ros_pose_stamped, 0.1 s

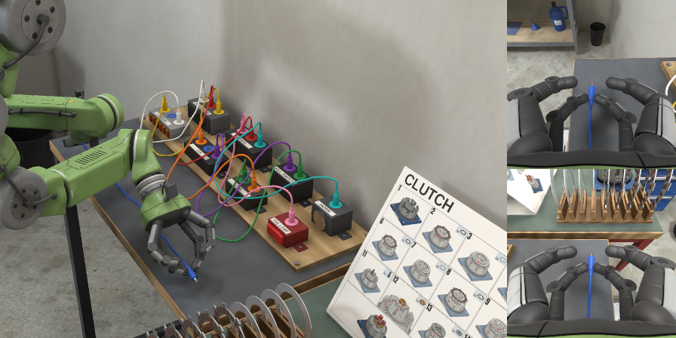R 293 -306 65, 3 -82 -57, -100 -3 0, 36, tips 18 -26 131, 18 26 130, -18 9 143, -18 -12 145. L 296 279 64, 4 82 -57, 100 -5 0, 36, tips 18 26 131, 18 -26 130, -18 -11 145, -18 11 144. Base. Camera -161 -1246 904, 45 72 -52, 85 -53 1
right_pose: {position: {x: 0.2927, y: -0.3063, z: 0.0647}, orientation: {x: 0.638, y: -0.616, z: 0.333, w: 0.321}}
right_gripper: {position: 0.0364}
right_thumb: {thumb_x: 0.0184, thumb_y: -0.0263, thumb_z: 0.1307}
right_index: {index_x: 0.0184, index_y: 0.0261, index_z: 0.1303}
right_middle: {middle_x: -0.0184, middle_y: 0.0088, middle_z: 0.1432}
right_ring: {ring_x: -0.0184, ring_y: -0.0124, ring_z: 0.1450}
left_pose: {position: {x: 0.2958, y: 0.2786, z: 0.0638}, orientation: {x: -0.644, y: -0.610, z: -0.334, w: 0.318}}
left_gripper: {position: 0.0363}
left_thumb: {thumb_x: 0.0184, thumb_y: 0.0262, thumb_z: 0.1308}
left_index: {index_x: 0.0184, index_y: -0.0261, index_z: 0.1302}
left_middle: {middle_x: -0.0184, middle_y: -0.0112, middle_z: 0.1446}
left_ring: {ring_x: -0.0184, ring_y: 0.0111, ring_z: 0.1439}
base: {forward: 0.0000, left: 0.0000, turn_left: 0.000}

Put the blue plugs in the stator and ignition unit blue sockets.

right_pose: {position: {x: 0.2943, y: -0.3037, z: 0.0660}, orientation: {x: 0.637, y: -0.619, z: 0.330, w: 0.318}}
right_gripper: {position: 0.0363}
right_thumb: {thumb_x: 0.0184, thumb_y: -0.0256, thumb_z: 0.1299}
right_index: {index_x: 0.0184, index_y: 0.0260, index_z: 0.1313}
right_middle: {middle_x: -0.0184, middle_y: -0.0075, middle_z: 0.1347}
right_ring: {ring_x: -0.0184, ring_y: 0.0055, ring_z: 0.1369}
left_pose: {position: {x: 0.2976, y: 0.2786, z: 0.0650}, orientation: {x: -0.642, y: -0.615, z: -0.331, w: 0.316}}
left_gripper: {position: 0.0367}
left_index: {index_x: 0.0184, index_y: -0.0263, index_z: 0.1302}
left_middle: {middle_x: -0.0184, middle_y: 0.0010, middle_z: 0.1398}
left_ring: {ring_x: -0.0184, ring_y: -0.0012, ring_z: 0.1382}
